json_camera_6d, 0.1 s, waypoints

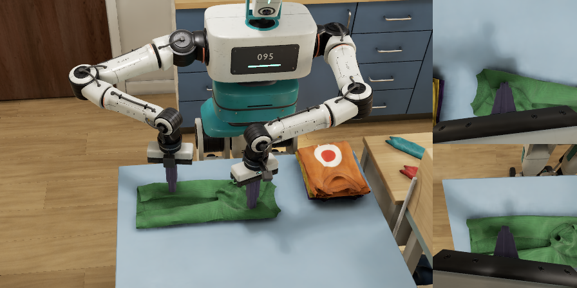R -135 132 1646, -1 75 66, 100 5 -4, 0. L 105 178 1592, -2 75 66, -89 28 -35, 0. Base. Camera 2037, 2 -75 -66
{"right": {"position": [-0.135, 0.132, 1.646], "rotation": [0.060, -0.656, 0.753, 0.998, 0.051, -0.036], "gripper": 0.000}, "left": {"position": [0.105, 0.178, 1.592], "rotation": [0.447, 0.596, -0.667, -0.894, 0.284, -0.346], "gripper": 0.000}, "base": [0.000, 0.000, 0.000]}

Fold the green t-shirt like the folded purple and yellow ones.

{"right": {"position": [-0.135, 0.136, 1.649], "rotation": [0.060, -0.655, 0.753, 0.998, 0.051, -0.035], "gripper": 0.000}, "left": {"position": [0.105, 0.181, 1.595], "rotation": [0.452, 0.591, -0.669, -0.892, 0.288, -0.348], "gripper": 0.000}, "base": [0.000, 0.000, 0.000]}
